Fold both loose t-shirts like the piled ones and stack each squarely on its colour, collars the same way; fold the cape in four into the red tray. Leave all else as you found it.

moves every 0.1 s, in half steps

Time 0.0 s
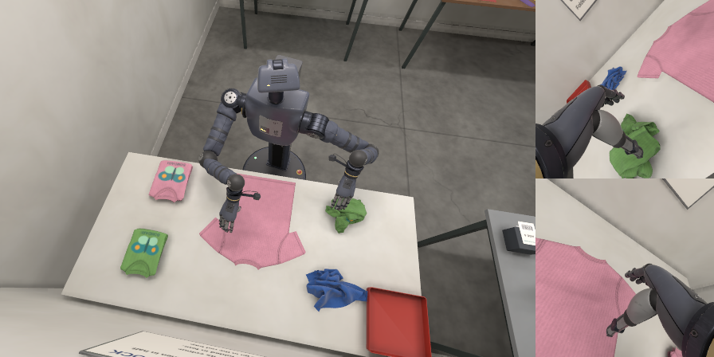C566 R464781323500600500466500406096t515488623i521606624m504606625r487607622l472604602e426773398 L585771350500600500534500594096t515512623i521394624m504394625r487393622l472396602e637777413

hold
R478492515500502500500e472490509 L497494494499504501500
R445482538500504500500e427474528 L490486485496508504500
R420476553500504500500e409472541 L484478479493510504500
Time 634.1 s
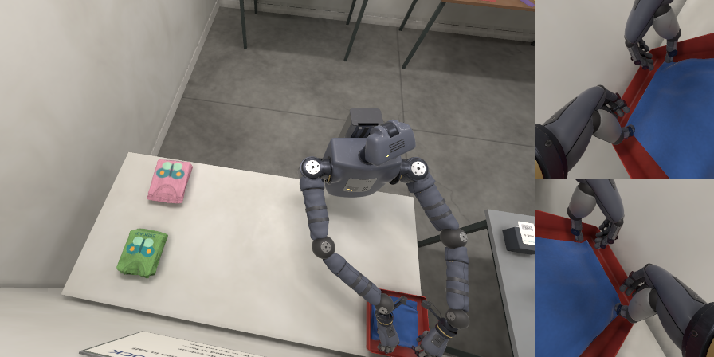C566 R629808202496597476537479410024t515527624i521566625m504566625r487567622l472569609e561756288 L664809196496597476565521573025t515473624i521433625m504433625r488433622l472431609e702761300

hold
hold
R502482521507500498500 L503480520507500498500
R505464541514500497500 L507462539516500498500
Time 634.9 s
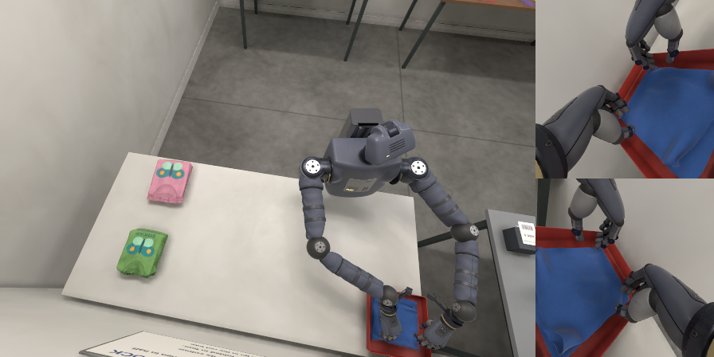C566 R631802216498599489537490408024t515527624i521566625m504566625r487567622l472569609e555752287 L667802209498599490565509575025t515473624i521433625m504433625r488433622l472431609e712756305

R507494548513500498500 L509494549513500498500
R507494551513500498500 L509494549513500498500
R507496551513500498500 L507496551513500498500
R508498546510500498500 L508498546510500498500
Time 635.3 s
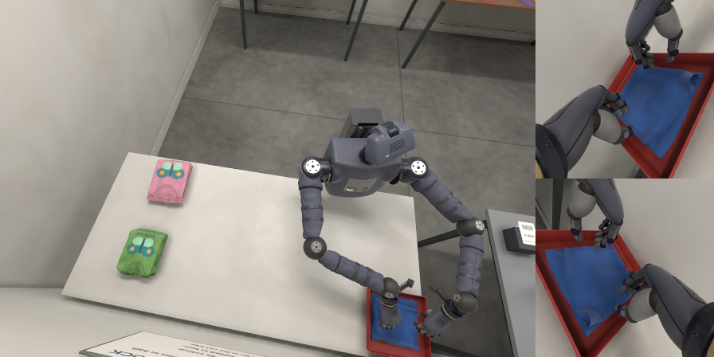C566 R633801227500600498536498407024t515527624i521566625m504566625r487567622l472569609e551752287 L669801221500600498565501576025t515473624i521433625m504433625r488433622l472431609e718754310

R506498528507500498500 L505498530507500498500
R502500510
hold
hold
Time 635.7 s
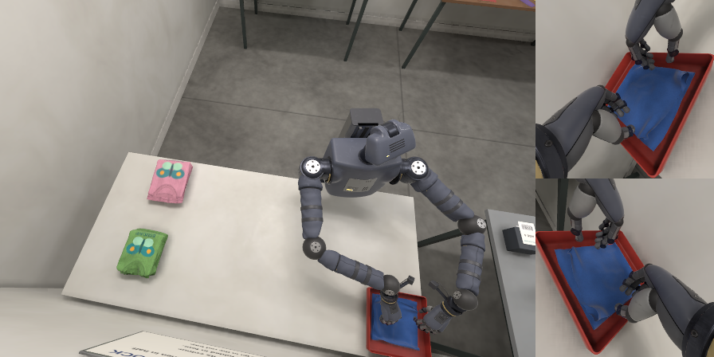C566 R633801229500600500536500407024t515527624i521566625m504566625r487567622l472569609e551752287 L669801223500600501565499576025t515473624i521433625m504433625r488433622l472431609e720754311

hold
hold
R508514497493500499500 L504516498495500506500
R517532494486500495500 L507536498488500510500
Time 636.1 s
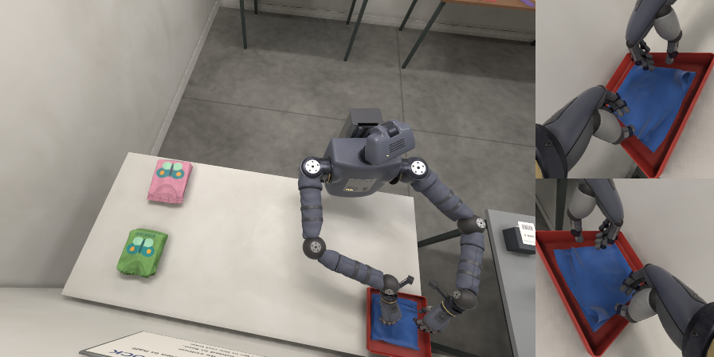C566 R634803229501600496536496407024t515527624i521566625m504566625r487567622l472569609e551753287 L670803223498600498565503576025t515473624i521433625m504433625r488433622l472431609e721755312

R522540494483500492500 L508546500486500512500
R522536494484500493500 L508540500486500512500e515522522
R514522497490500496500 L506524500490500507500
hold
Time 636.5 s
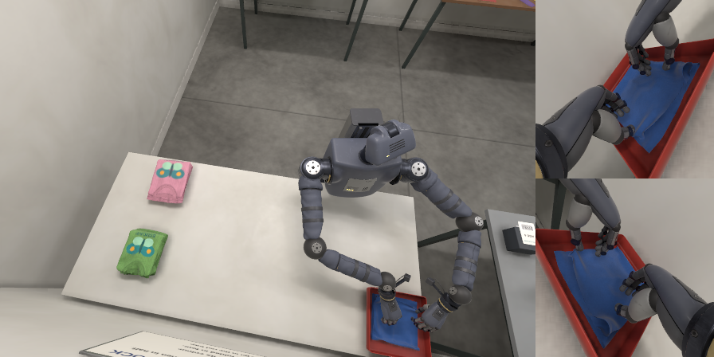C566 R639809227505599487536486408024t515527624i521566625m504566625r487567622l472569609e552758288 L671810222491599490565514575025t515473624i521433625m504433625r488433622l472431609e724760316

hold
hold
hold
R497506503 L500506500
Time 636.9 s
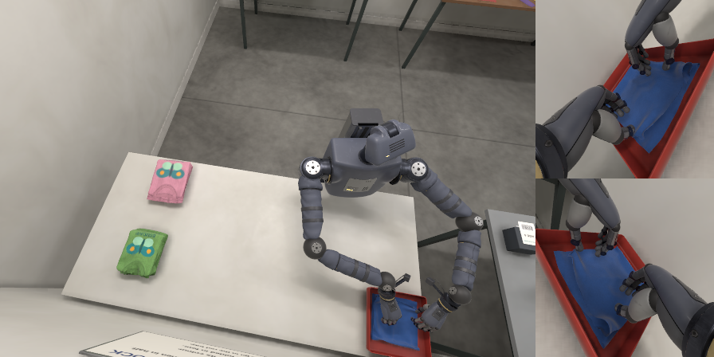C566 R638809227505599487536486408024t515527624i521566625m504566625r487567622l472569609e552758288 L671810222491599490565514575025t515473624i521433625m504433625r488433622l472431609e724760316

R497512506 L500512503
R497514509 L500514503
R496510510 L502512504
R496508510e492498500 L502510504
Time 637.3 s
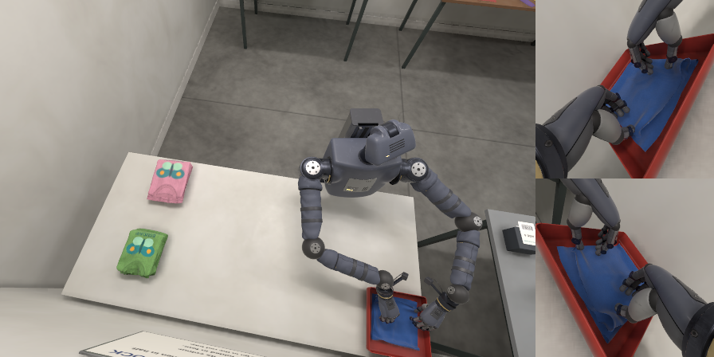C566 R638812229505599487536486408024t515527624i521566625m504566625r487567622l472569609e551760288 L671813223491599490564514575025t515473624i521433625m504433625r488433622l472431609e724761317

R496506510 L502506507
R496504510 L502504507
R496504510 L502502507
R495504509 L502500507
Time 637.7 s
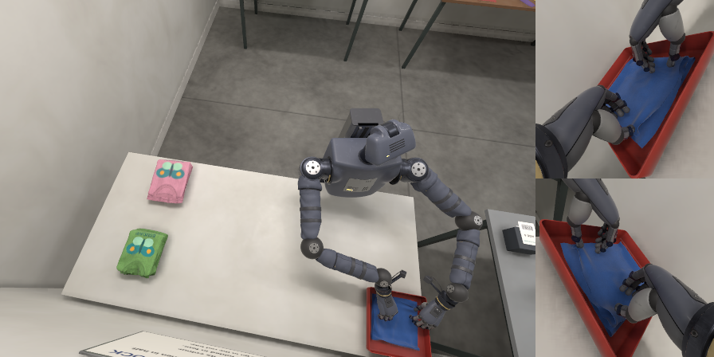C566 R637813231505599487536486408024t515527624i521566625m504566625r487567622l472569609e550760288 L671814224491599490565514575025t515473624i521433625m504433625r488433622l472431609e724761318

R495502511 L502500510
R496502513 L503500511
R496500510 L503500511
R497500506 L503500508
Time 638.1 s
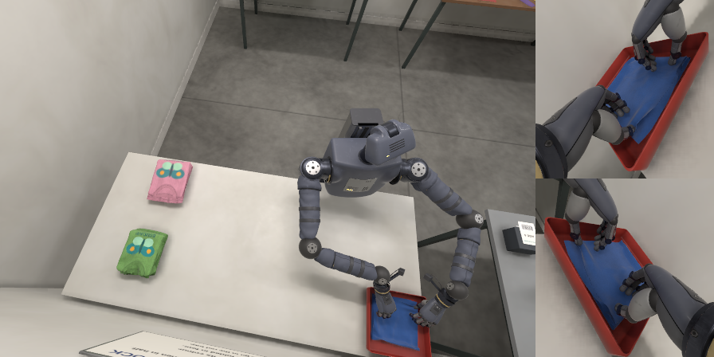C566 R636813233505599487536486408024t515527624i521566625m504566625r487567622l472569609e548761288 L672814227491599490564514575025t515473624i521433625m504433625r488433622l472431609e726761320

hold
hold
L499498499
hold
hold
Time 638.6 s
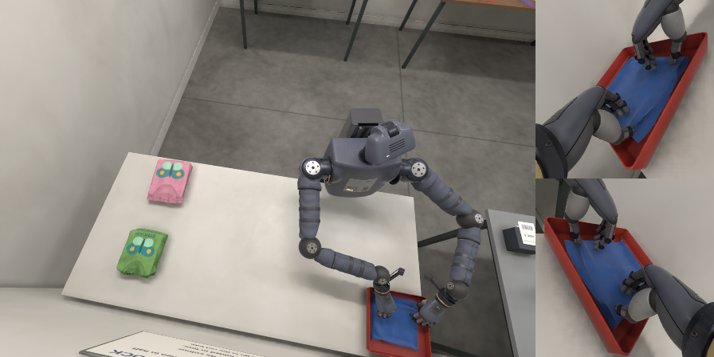C566 R636813233505599487536486408024t515527624i521566625m504566625r487567622l472569609e548761288 L672814227491599490564514575025t515473624i521433625m504433625r488433622l472431609e726761320

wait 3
R499500504 L499500501
L500502503
R497502506 L503504506
R497502506 L502502507
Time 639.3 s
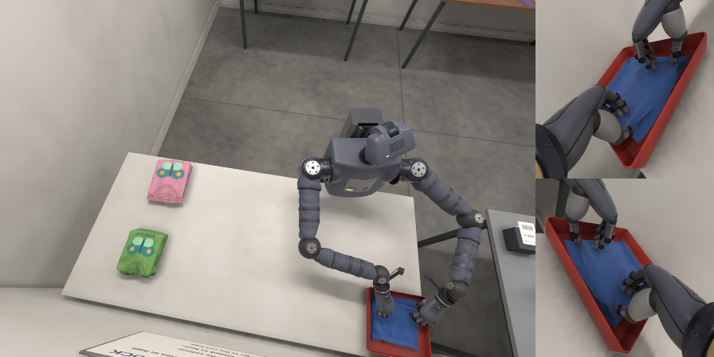C566 R636814234505599487536486408024t515527624i521566625m504566625r487567622l472569609e547761288 L672814227491599490564514575025t515473624i521433625m504433625r488433622l472431609e726761320

R497500506 L502502507
R497500506 L503500508
R499500507 L503500508
R499500507 L503500508
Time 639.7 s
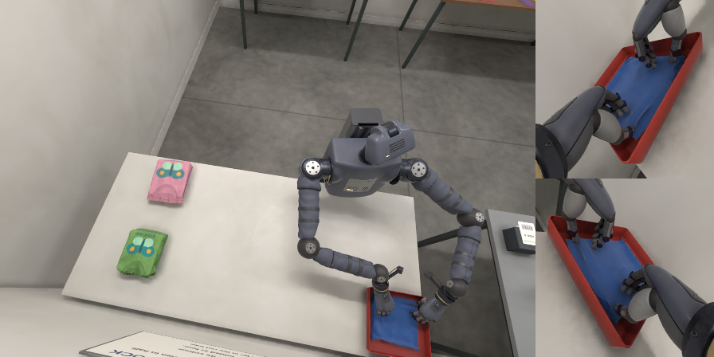C566 R635814235505599487536486408024t515527624i521566625m504566625r487567622l472569609e546761288 L673814229491599490565514575025t515473624i521433625m504433625r488433622l472431609e728761322

R499500507 L502500510
R497502506 L500500508
L500500506
hold
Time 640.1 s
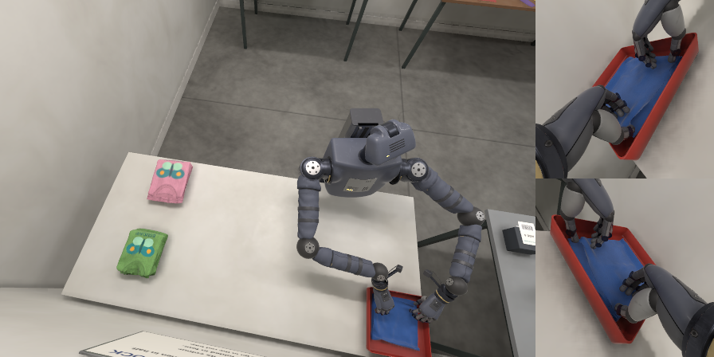C566 R635814236505599487536486408024t515527624i521566625m504566625r487567622l472569609e546761288 L673814230491599490565514575025t515473624i521433625m504433625r488433622l472431609e728761323

hold
hold
R500484500 L499482499
R501470499 L497466494
R501466496501498501500 L496462493503500497500
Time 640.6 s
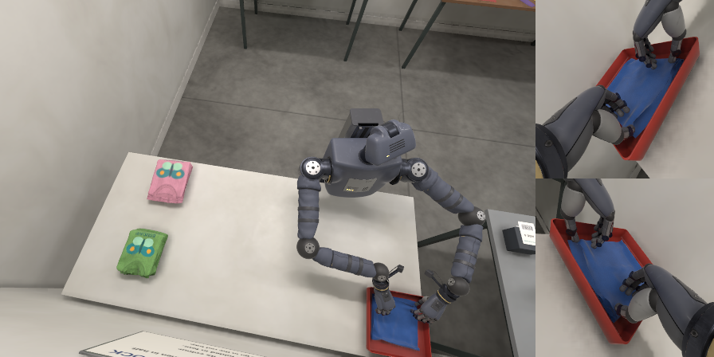C566 R635811236505599487536486408024t515527624i521566625m504566625r487567622l472569609e546760288 L673811230491599490564514575025t515473624i521433625m504433625r488433622l472431609e729760323

R501468493506498503500 L493468493507500496500
R500472492509500503500e508472494 L491470489507500496500
R500474489510502504500 L491474486508500494500
R497476486510500504500 L491478486507500493500
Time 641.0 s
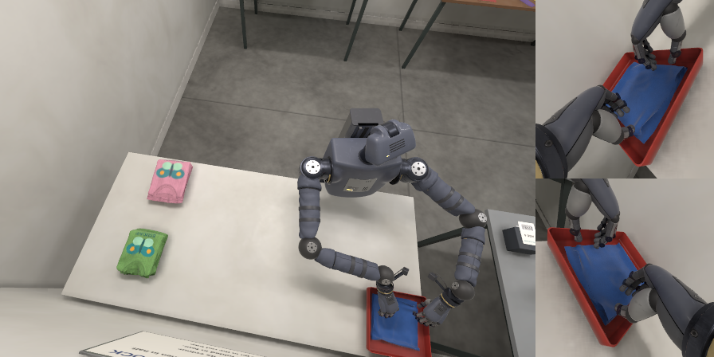C566 R635805234503600493536492407024t515527624i521566625m504566625r487567622l472569609e547755287 L671805228495600495565507576025t515473624i521433625m504433625r488433622l472431609e726757318

R497478486509500503500 L488480486505500494500
R497486492 L493488490
L497494497501500499500
L501500501
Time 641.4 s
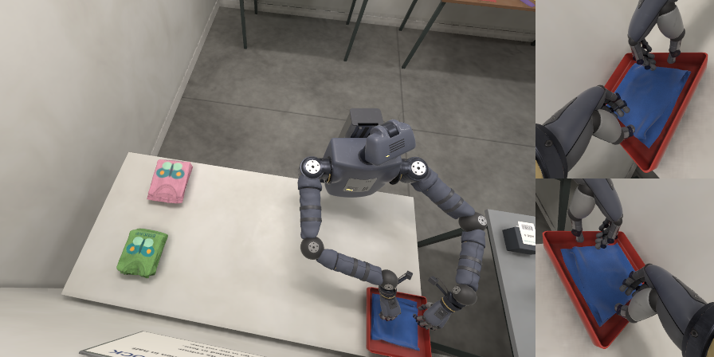C566 R634802233502600497536496407024t515527624i521566625m504566625r487567622l472569609e549753287 L670802226498600498565503576025t515473624i521433625m504433625r488433622l472431609e724755315

hold
hold
hold
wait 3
R496484504t500497500i500503500m500503500r500503500l500503500 L502484504t500503500i500497500m500497500r500497500l500497500
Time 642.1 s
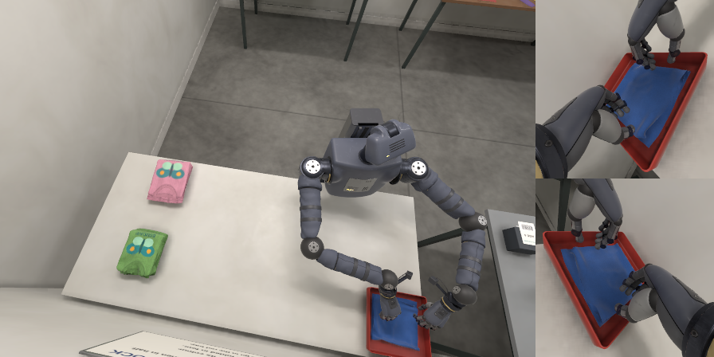C566 R634802233502600496536496407024t515527624i521566625m504566625r487567622l472569609e549753287 L670802226498600498565503576025t515473624i521433625m504433625r488433622l472431609e724755315

R489468509499502501500t500496500i500504500m500504500r500504500l500504500 L502468510499498501500t500504500i500496500m500496500r500495500l500495500
R486460512497504500500t500495500i500506500m500506500r500505500l500505500 L503460514t500505500i500495500m500495500r500494500l500494500
R485464513i500503500m500503500 L502462516499498501500e513478510
R482468513500502500500t500495500i500505500m500505500r500505500l500505500 L503466514500496500500t500505500i500495500m500495500r500496500l500496500
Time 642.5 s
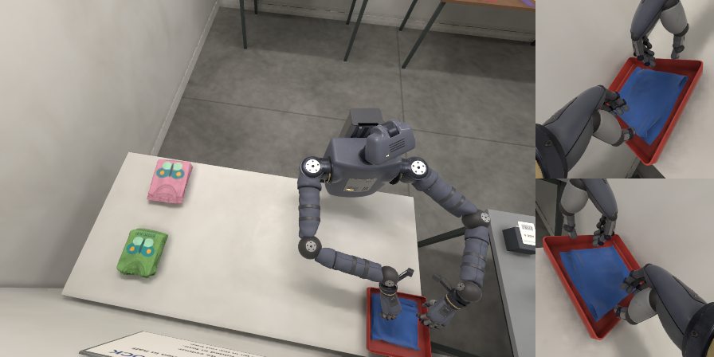C566 R632795235502600495535495406034t515522624i521572625m504572625r487572622l472574609e545750286 L671795229497600497564505577034t515478624i521428625m504428625r488427622l472425609e726752317

R479470513500504500500r500503500 L503470514500496500500t500503500i500497500m500497500
R476474516499504499500t500494500i500505500m500506500r500505500l500505500 L505474518499496501500t500505500i500495500m500495500r500495500l500495500
R472476518499504499500t500497500m500503500r500503500e470484502 L505474521499494501500m500497500r500497500l500497500
R467478521500504500500t500495500i500505500m500505500r500505500l500505500e466484504 L504476523t500506500i500495500m500495500r500495500l501495500
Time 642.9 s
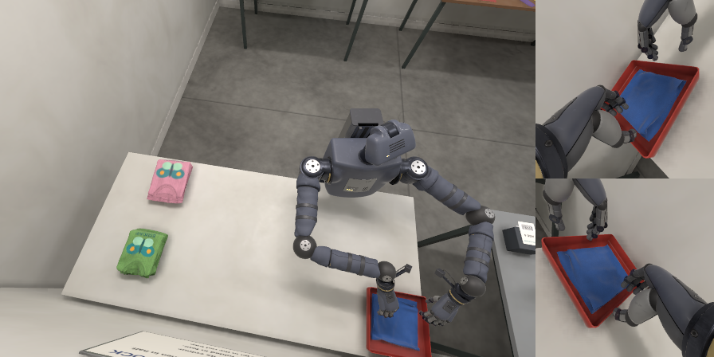C566 R627789238502600494532494406044t515517624i521576625m504577625r487577622l472579609e539747287 L672789232497600496561505579044t515483624i521423625m504423625r488423622l472421609e729749321

R462478522500504500500i500503500m500503500l500503500e462484505 L502478524500496500500t500503500i500497500m500497500r500497500
R460480522500504500500t500494500i500505500m500505500r500505500l500505500 L504480525500494500500t500506500i500495500m500495500r500495500l500495500
R457482523t500497500i500503500m500503500r500503500l500503500 L505480527500494500500t500503500i500497500m500497500l500497500
R454482525500504500500t500494500i500506500m500505500r500505500l501505500 L504482528500494500500t500506500i500494500m500494500r500494500l500495500
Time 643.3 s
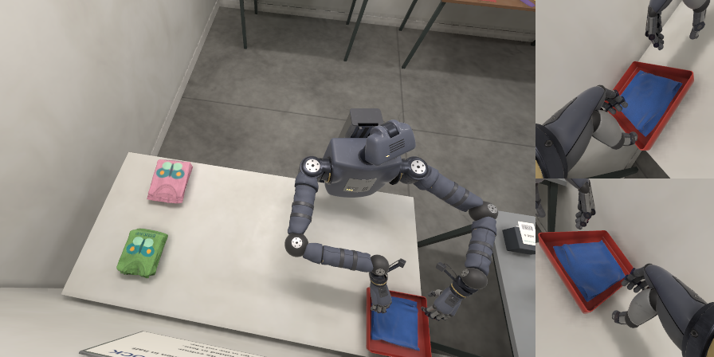C566 R618785243502600494530493405054t514512624i521581625m504582625r487582622l472585610e531744288 L673784238497600495558506581054t515488624i521419625m504419625r487418622l472416609e732747325

R451482526t501497500i500503500m500503500r500503500l500502500 L504484528499494501500t500503500i500497500m500497500r500497500l500497500
R451484526500504500500t501494500i500506500m500506500r500506500l500504499 L505484530499496501500t500506500i500494500m500494500r500495500l500496500
R451486526500504500500t500497500i500503500m500503500r500503500 L505486530500496500500t501503500i500497500m500497500
R451488526500504500500t500494500i500506500m500506500r500506500l501503499 L505488530500494500500t501506500i500494500m500494500r500494500l501498500
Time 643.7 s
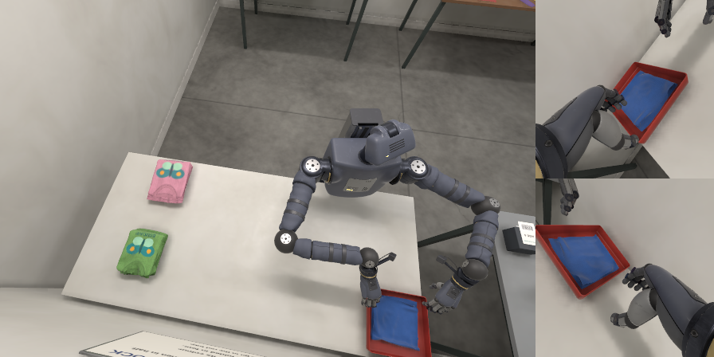C566 R608781248502600493526493404065t515507624i521587625m504587625r487587622l472589609e520743292 L674781244496600494555507583065t515493624i521413625m504413625r487413622l472410609e736746330

R450490524500504500500t500496500i500503500m500503500r500503500l500503500 L505488530500494500500i500497500m500497500l500497499
R451490523t500494500i500505500m500506500r500506500l500505499e455488521 L505490530500494500500t500506500i500495500m500495500r500495500l500495498
R453492521500504500500 L504490528500494500500
R453492521499506501500t500495500i500505500m500505500r500505500l500505498 L504492528500494500500t500505500i500495500m500494500r500495500l500495498
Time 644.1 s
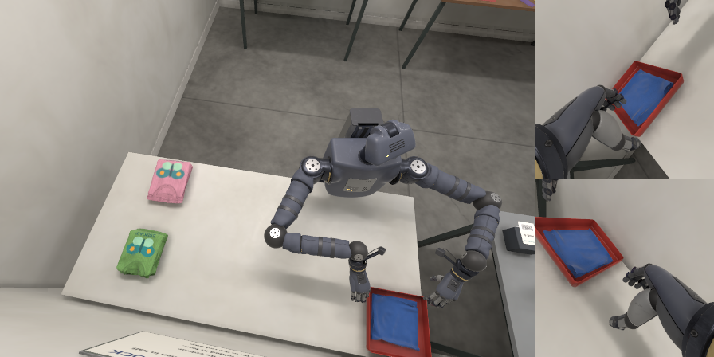C566 R597779253502600492524492403076t515501625i521592625m504593625r487593622l472593608e510742296 L675779250497600494551507586075t515499625i521408625m504408625r487407622l473407608e738745335

R451492523t500496500i500504500m500504500r500504500 L505492530500494500500t500504500i500496500
R451492523500504500500t500495500i500505500m500505500r500505500l500504498 L505492530499494501500t500505500i500495500m500495500r500495499l499494497
R450492524500506500500t500496500i500504500l500503499 L505490530499494501500t500504500i500496500m500496500r500496499
R450494524t500495500i500505500m500505500r500505500l500504498 L504492531500494500500t500505500i500495500m500495500r500495500l500495498
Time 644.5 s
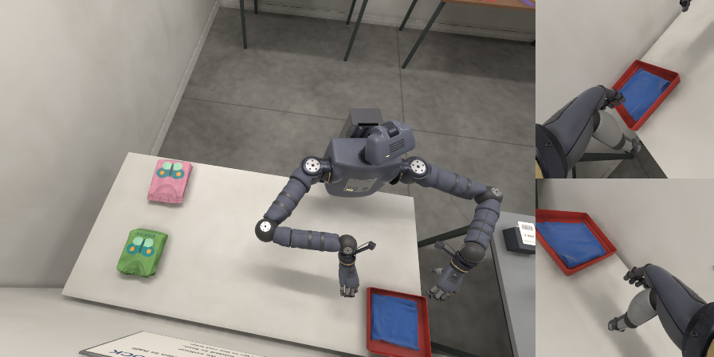C566 R586777258502600492520491402087t515496625i521598625m504598625r487598622l472597606e501742302 L676777257496600493547508588087t515504624i521402625m504402625r487402621l472404606e741744341

R450494521500504500500t500496500i500504500m500504500 L505494532500494500500t500504500i500496500m500496500r500496500
R448496520500504500500t500496499i500504500m500505500r500505500l500504498 L507496531500494500500t500504500i500496500m500495500r500495500l499494497
R447496521500506500500t500497499i500503499m500504500r500504500l500503498 L505496532501494501500t500503499i500497499m500496500r500496500l499496498
R447498524t500496499i500504499m500505500r501505500l500503498e459492546 L505498532501494501500t500504499i500497499m500495500r500495500l500497498
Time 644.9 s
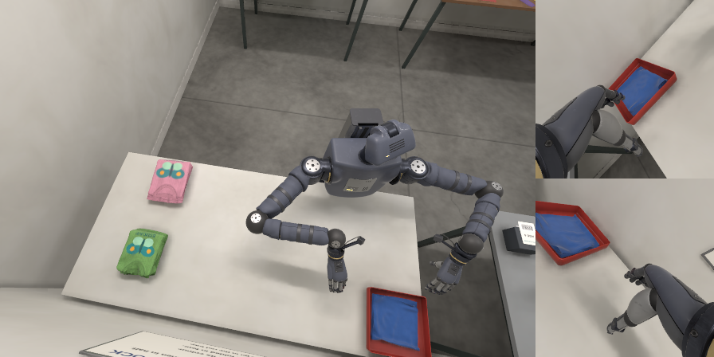C566 R575776263502600491517491402096t515491624i521603625m504603625r487604622l472602604e492742311 L677776263496600493542508590096t515510624i521397625m504397626r487396622l472398603e743743347

R450498521500504500500m500503500 L505498530500496500500l500498499
R468498514 L502498518500498500500
L500500506500498500500i500497499
hold
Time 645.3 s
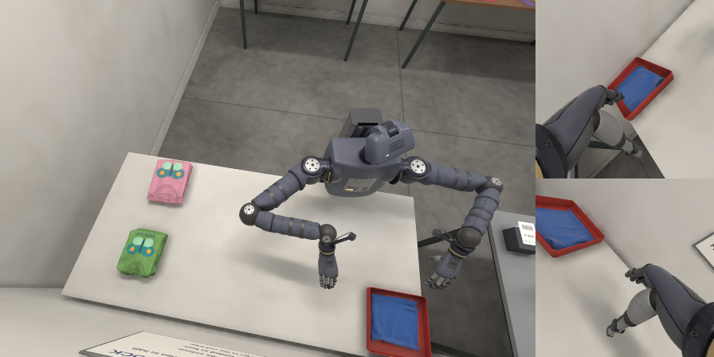C566 R568776266502600491515491402096t515488623i521606624m504606626r488607622l473601604e486741317 L677776268496600492540509591096t515512623i521396625m503394626r487393622l472396602e744743351

hold
hold
hold
L500498500
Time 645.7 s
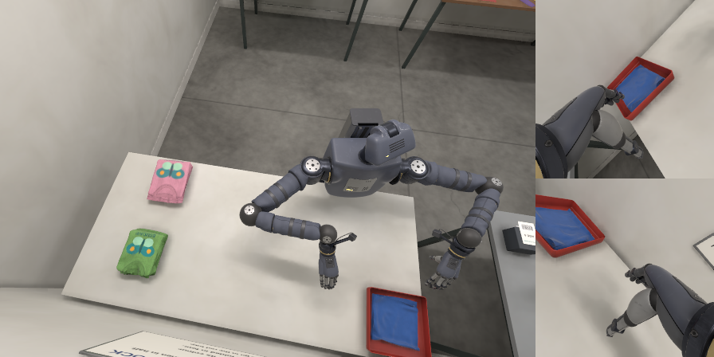C566 R568776266502600491515491402096t515488623i521606624m504606626r488607622l473601604e486741317 L677776267497600492540508591096t515512623i521394624m503394626r487393622l472396602e744743351

L500498500
hold
hold
hold
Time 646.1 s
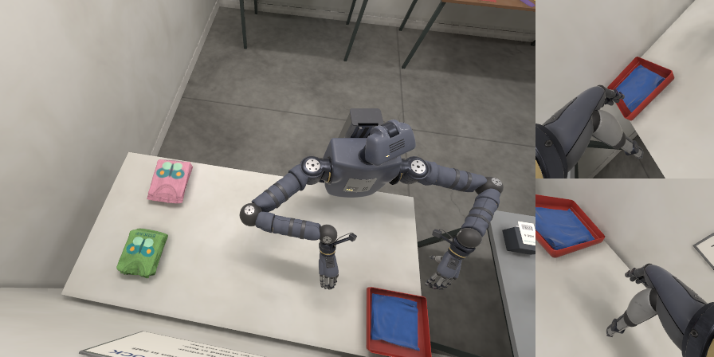C566 R568776266501600491515491402096t515488623i521606624m504606626r488607622l473601604e486741317 L678776267497600492540508591096t515512623i521394624m503394626r487393622l472396602e744743351

hold
hold
hold
hold
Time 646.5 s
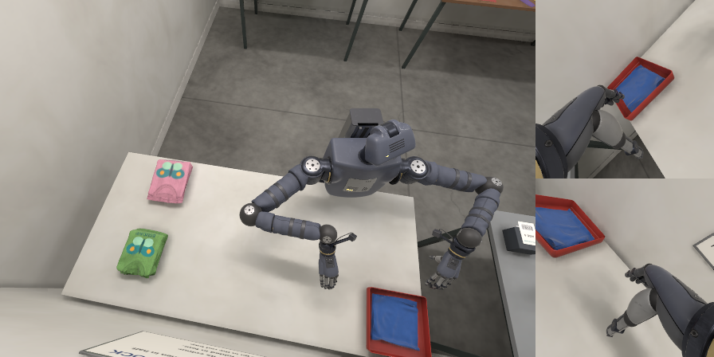C566 R568776266502600491515491402096t515488623i521606624m504606626r488607622l473601604e486741317 L677776267497600492540508591096t515512623i521394624m503394626r487393622l472396602e744743351

done
